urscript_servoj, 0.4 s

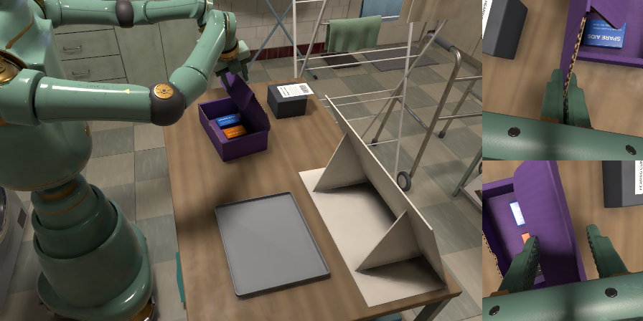R joints 83 14 -67 72 98 -98 -10, 613 -26 191, 27 27 -92, 96 2 29, 52. L joints 76 28 -62 76 101 -88 -27, 624 112 163, 27 -41 -87, -96 -1 -29, 2. Torso joints 344. Base. Camera 324 -924 726, 24 70 -68, 95 -32 0
servoj([1.4518, 0.2411, -1.1705, 1.2567, 1.7045, -1.7170, -0.1825]) # right
rq_move(134) # right
servoj([1.3201, 0.4855, -1.0738, 1.3277, 1.7583, -1.5304, -0.4638]) # left
rq_move(250) # left
set_torso([0.344])
set_base([0.000, 0.000, 0.0000])

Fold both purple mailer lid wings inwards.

servoj([1.4511, 0.2394, -1.1713, 1.2538, 1.6977, -1.7137, -0.1864]) # right
rq_move(255) # right
servoj([1.3129, 0.4876, -1.0669, 1.3279, 1.7641, -1.5223, -0.4836]) # left
rq_move(253) # left
set_base([0.000, 0.000, 0.0001])
